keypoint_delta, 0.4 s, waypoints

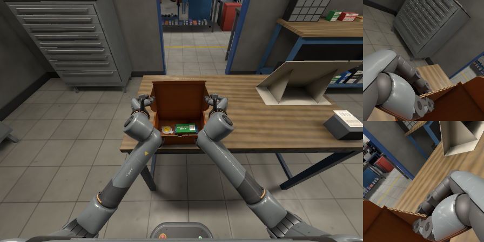R 123 398 491, -47 29 84, 88 14 45, 0, tips 17 37 123, 24 52 125, 6 54 124, -13 55 121. L -138 398 488, 48 29 83, 88 -15 -45, 0, tips 18 -37 123, 24 -53 125, 6 -55 125, -13 -57 120. Base. Head 0 49. Camera 1391, 0 75 66, 100 0 0

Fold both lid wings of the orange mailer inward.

R467496497526515510536515508t501509497i499493497m500496498r500498499 L533495497466516513472514505t500492497i500506498m500505498r500499500 B500500500
